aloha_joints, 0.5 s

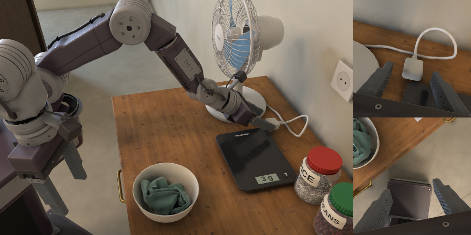R joints -29 4 105 -1 63 9, 360 -27 213, 13 5 -99, 35 -94 0, 71. L joints 30 49 97 -140 23 153, 553 549 54, 54 60 -59, 75 -67 0, 65. Torso joints 572. Camera 729 -243 711, -40 65 -65, 85 53 0
[0.522, 0.860, 1.688, -2.443, 0.409, 2.675, 0.59, -0.503, 0.068, 1.832, -0.020, 1.099, 0.158, 0.64, 0.572]

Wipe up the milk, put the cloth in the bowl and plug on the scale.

[0.523, 0.898, 1.582, -2.202, 0.338, 2.444, 0.57, -0.504, 0.069, 1.831, -0.020, 1.099, 0.159, 0.64, 0.572]
